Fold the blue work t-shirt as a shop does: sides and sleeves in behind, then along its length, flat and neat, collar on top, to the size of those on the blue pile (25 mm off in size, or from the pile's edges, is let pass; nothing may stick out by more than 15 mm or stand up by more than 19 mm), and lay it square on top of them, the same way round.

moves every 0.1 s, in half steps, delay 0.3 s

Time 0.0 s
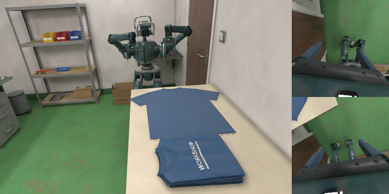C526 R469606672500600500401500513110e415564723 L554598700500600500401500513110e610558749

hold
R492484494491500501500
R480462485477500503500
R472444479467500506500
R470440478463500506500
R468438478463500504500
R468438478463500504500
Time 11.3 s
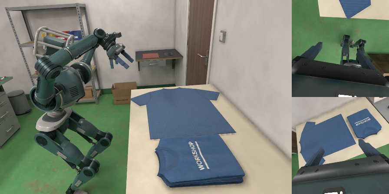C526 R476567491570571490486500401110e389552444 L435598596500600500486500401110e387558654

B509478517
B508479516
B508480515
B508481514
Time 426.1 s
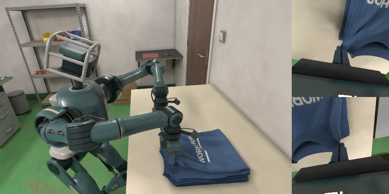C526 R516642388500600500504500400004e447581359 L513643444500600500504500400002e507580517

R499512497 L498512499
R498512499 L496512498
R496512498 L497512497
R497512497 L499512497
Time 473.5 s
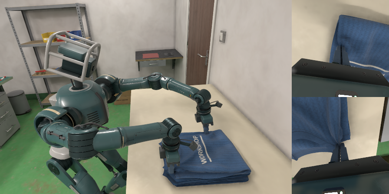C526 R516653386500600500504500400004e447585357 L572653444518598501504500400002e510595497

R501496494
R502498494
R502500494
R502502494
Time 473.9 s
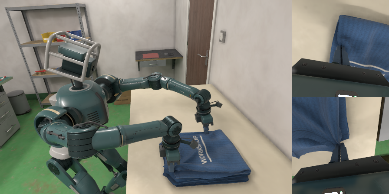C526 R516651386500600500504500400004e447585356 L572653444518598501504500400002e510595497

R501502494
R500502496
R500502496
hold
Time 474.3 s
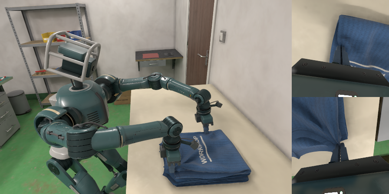C526 R516651384500600500504500400004e447585356 L572653444518598501504500400002e510595497

R501504498
R501504498
R501504498
hold
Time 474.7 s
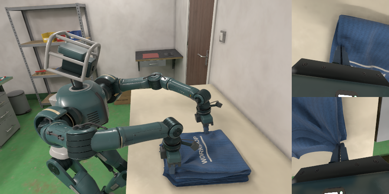C526 R516651384500600500504500400004e447585356 L572653444518598501504500400002e510595497

hold
hold
hold
hold
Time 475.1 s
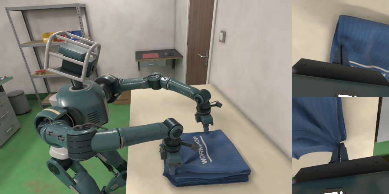C526 R516652383500600500504500400004e447585356 L572653444518598501504500400002e510595497

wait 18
L497500501
L496502500
L495502502
R498502499500500500510 L497502503500500500510
R498502499500500500504 L497500503500500500506
R498502499500500500504 L499500502500500500509
hold
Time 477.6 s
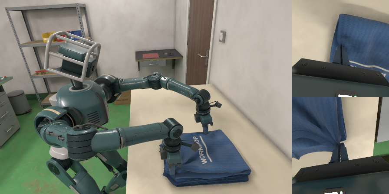C526 R516652383500600500504500400004e447585356 L571653444518598501504500400002e510595498

R501502498 L501500503
L499500502
hold
hold
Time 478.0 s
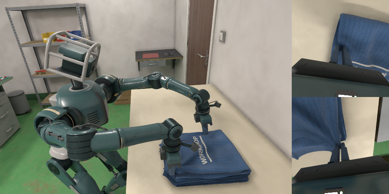C526 R516652383500600500504500400007e447586356 L571653444518598501504500400012e510595499

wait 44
R498500499500500500505 L500500500500500500505
R499500497 L499500502
R500500496500500500506 L499500506500500500506
R501500494 L501500509
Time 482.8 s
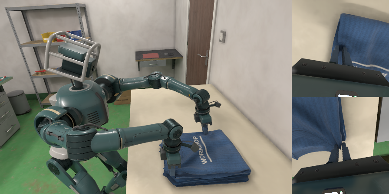C526 R516653383500600500504500400012e447586356 L571653445518598501504500400012e510595499

R501500494500500500506 L501500509500500500505
R501500494 L501500507
R501500494 L499500506
R501500492 L499500508
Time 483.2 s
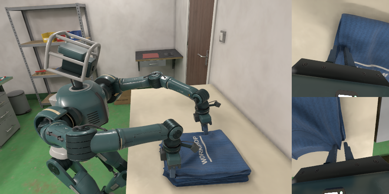C526 R516653382500600500504500400027e446586355 L570653446518598501504500400027e511594501

R499498491 L500498511
R499498491 L501498513
R501498492 L501498513
R501500492 L499500513
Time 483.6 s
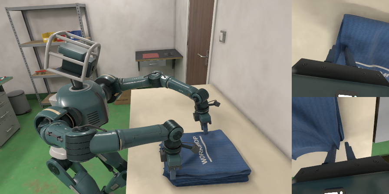C526 R516653381500600500504500400029e446586355 L570653447518598501504500400028e511594502

R499500491 L499500513
R499498491 L499498513
R501498492e499492502 L499498513
hold
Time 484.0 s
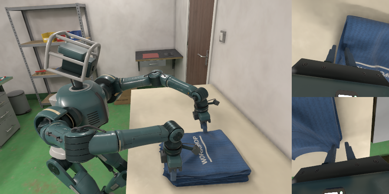C526 R516652379500600500504500400029e446586354 L570653450518598501504500400028e511594505

R501500498
hold
hold
hold
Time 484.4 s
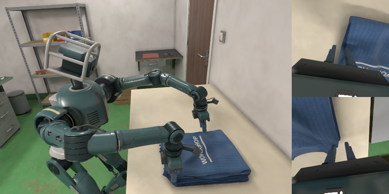C526 R516652377500600500504500400029e445585354 L570652452518598501504500400028e511593508

R498488499 L498488504
R497478497499500497503 L496476505500500500503
R495470496500500496500 L495468507
R495472496 L493470506500500500504
R497470497502502496500 L491470505
R497470497500500496510 L486468503500500500509
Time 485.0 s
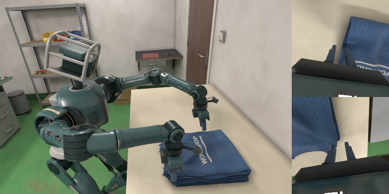C526 R516650377501600500504500400029e445584354 L570650452518598501504500400028e511592508

R496468498501500494500 L476462501502500496500
R496466500501500494511 L464460498502500494510
R497462503499500491500 L457458495501500494500
R497462503499500491510 L453458493500498496510
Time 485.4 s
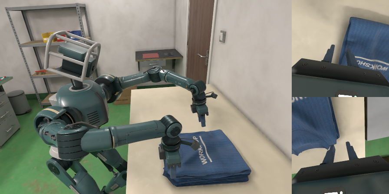C526 R515644376504600500504500400040e442582353 L568644453518598500504500400041e510589511

R497460503500500489500 L452456495500498496500e486462518
R497462503502500490510 L450456494501500494511
R497462503502500490500 L449458493501500494500
R497464503499500491507 L449462493501500494507
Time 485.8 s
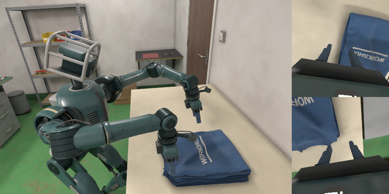C526 R514635377511599500504500400060e437578351 L558634452522598501505500400060e508580516

R498466504499500491500 L451468492
R498468506499500491506e485484500 L451470492500500496506
R498472504501500492500e487484501 L449476491500500496500
R500474504501500492505 L449478493502500496505
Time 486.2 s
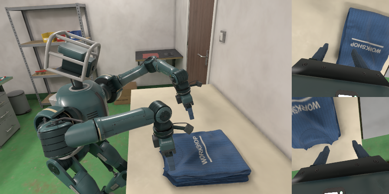C526 R514628377517599501504500400076e434576350 L549626450526597501505500400076e506575518

R500474504501500492500 L449480493502500496500
R500474504499500491506 L449480491500500496506
R500472504499500493500 L449478491501500494500
R500472504501500494506 L449478491500500496506
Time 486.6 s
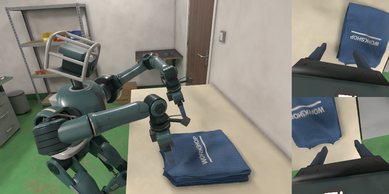C526 R514622378523597501504500400087e431573350 L539620449529596501505500400087e503571520

R501472503501500492500 L449480491500500496500
R499474502501500492506 L449480491502500496506
R498474504499500491500 L449478491502500496500e482472492
R500474504499500491505 L449478491500500496505
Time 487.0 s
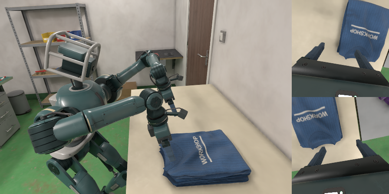C526 R514616379528596501504500400099e429572349 L528616447533594502505500400099e501567520

R500472504499500491500 L449480491500500496500
R500474504501500492500 L453482493500500496500
R499484502 L471488496
hold
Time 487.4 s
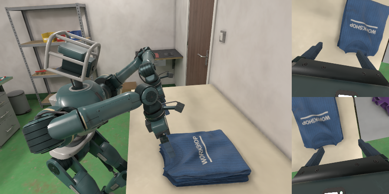C526 R513611380534594501504500400110e426570349 L517611444536593502505500400110e497561518

L500500500
hold
hold
hold
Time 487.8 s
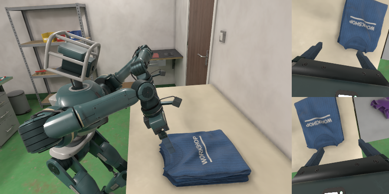C526 R513607380538593502504500400110e425570348 L511608443538593501505500400110e495559517

R521516507500500500485
R540532513499500497470
R549542517
R548540516499500497465
R546540515e537510520
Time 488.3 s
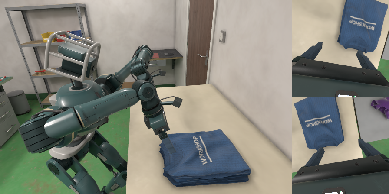C526 R516609381538592502504500400105e429570350 L511608443537593502505500400110e495559517

R548540516502500496468e535510519
R548538516
R548538514500500496471
R546538513 L500500500
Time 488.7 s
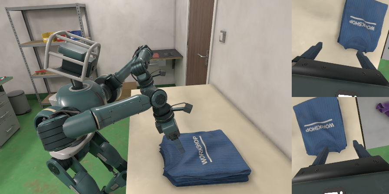C526 R525617384539592501504500400073e435572353 L511609443537593502505500400110e495559517

R546540515499500497474
R546540515
R544538514499500497487
R538536512
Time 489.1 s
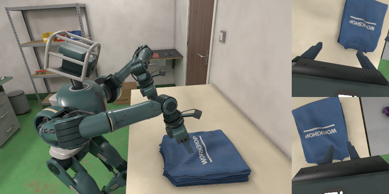C526 R535625387541591502504500400037e443576357 L511608443537593502505500400110e495559517

R535536510501500498495
R531536509501500498500
R529536508502500496497
R527536507
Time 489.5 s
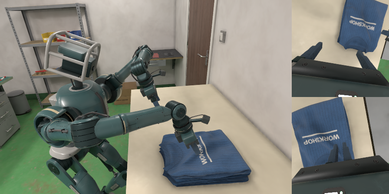C526 R544634391542591501504500400011e452582363 L511608443537593502505500400110e495559517

R527536507499500497495
R525532508
R521530507
R515524504
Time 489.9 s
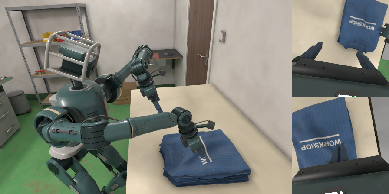C526 R550642392543590502504500400000e456587367 L511608443537593502505500400110e495559517

R510520502
R506514501
R502512501
R502512501
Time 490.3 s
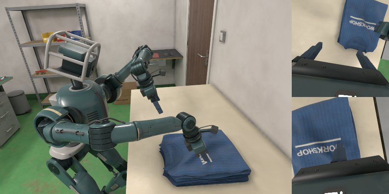C526 R554647394544590501504500400000e459590369 L511608443537593501505500400110e495559517

R502510501
R503510499
R501510498
R500512500
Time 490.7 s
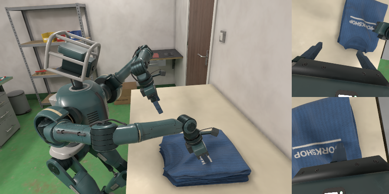C526 R555650394544590501504500400000e460592370 L511608443537593501505500400110e495559517

R500512500
R502512501
R503512499
hold
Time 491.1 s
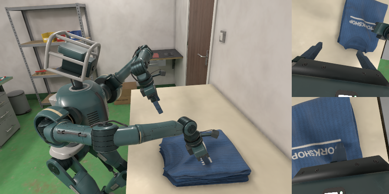C526 R555652394544590501504500400000e460593370 L511608443537593501505500400110e495559517

R500504500
hold
hold
R503504499
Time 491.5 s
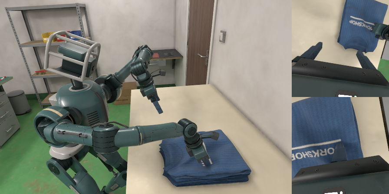C526 R556654394544590501504500400000e460594370 L511608443537593501505500400110e495559517

hold
R504506500
R506506501
R507506499
R507506499
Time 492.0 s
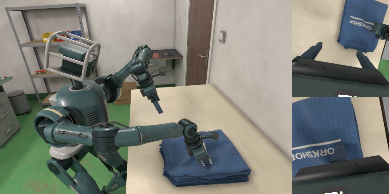C526 R556654394544590501504500400000e460594370 L511608443537593501505500400110e495559517

R507506499
R509506499
R510506498
R509506499
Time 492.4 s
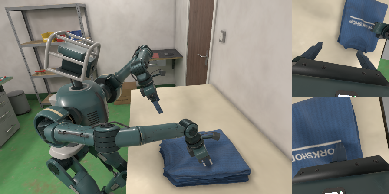C526 R557654393544590501504500400000e461595371 L511608443538593501505500400110e495559517

R509506499
R510506498
R510506498
R509506499
